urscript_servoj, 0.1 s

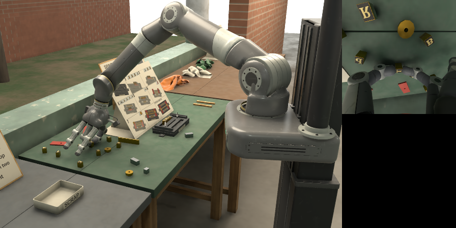R joints 43 64 25 78 -32 33 -93, 711 -282 814, 29 4 -96, 32 94 14, 13, tips 0 -19 158, 30 123 158, 0 17 160, -30 124 158. Torso joints 816. Base. Camera 214 1041 1462, 11 -93 -35, -99 -12 0
servoj([0.7494, 1.1236, 0.4313, 1.3666, -0.5502, 0.5759, -1.6305])
rq_move(233)
set_thumb([0.000, -0.019, 0.158])
set_index([0.030, 0.123, 0.158])
set_middle([0.000, 0.017, 0.160])
set_ring([-0.030, 0.124, 0.158])
set_torso([0.816])
set_base([0.000, 0.000, 0.0000])

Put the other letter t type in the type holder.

servoj([0.7489, 1.1246, 0.4307, 1.3660, -0.5502, 0.5749, -1.6298])
rq_move(255)
set_thumb([0.000, -0.015, 0.154])
set_index([0.030, 0.115, 0.164])
set_middle([0.000, 0.008, 0.155])
set_ring([-0.030, 0.116, 0.164])
set_base([0.000, 0.000, -0.0001])
